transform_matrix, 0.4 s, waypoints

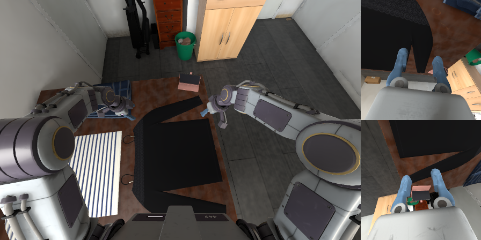R 458 -133 810, 9 24 -97, -35 92 20, 41. L 464 234 802, 13 -18 -98, 98 15 10, 52. Base. Head 0 69. Camera 216 0 1328, 36 0 -93, 0 -100 0
right matrix: -0.933 -0.348 0.088 0.458 -0.320 0.917 0.239 -0.133 -0.163 0.195 -0.967 0.810; gripper: 0.041
left matrix: -0.133 0.983 0.126 0.464 0.972 0.155 -0.178 0.234 -0.195 0.099 -0.976 0.802; gripper: 0.052
base: 0.000 0.000 0.000
head: 0.001 1.200

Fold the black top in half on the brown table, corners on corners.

right matrix: -0.532 -0.839 0.114 0.485 -0.788 0.540 0.295 -0.160 -0.309 0.067 -0.949 0.722
left matrix: -0.461 0.868 0.187 0.520 0.831 0.496 -0.252 0.197 -0.311 0.039 -0.949 0.723; gripper: 0.049
head: 0.002 1.200
